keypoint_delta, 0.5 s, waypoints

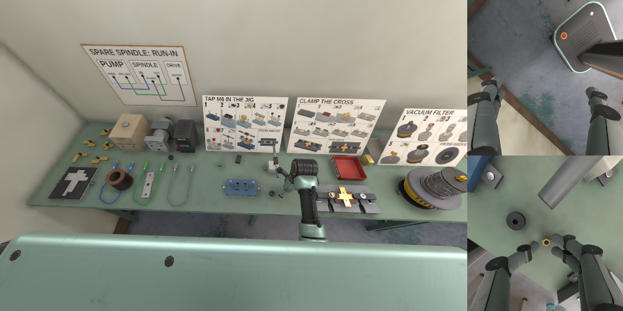R 246 717 256, 0 100 0, 71 0 70, 18, tips 0 -18 145, 12 17 147, -12 17 147. L -328 777 -2, 0 100 0, 75 0 -67, 126, tips 0 75 145, 12 -74 147, -12 -74 147. Base. Camera 1609, 0 84 54, 100 0 0

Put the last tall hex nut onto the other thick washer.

R500517500496500497502500503t500500500i500500500m500500500 L500500500 B500500500
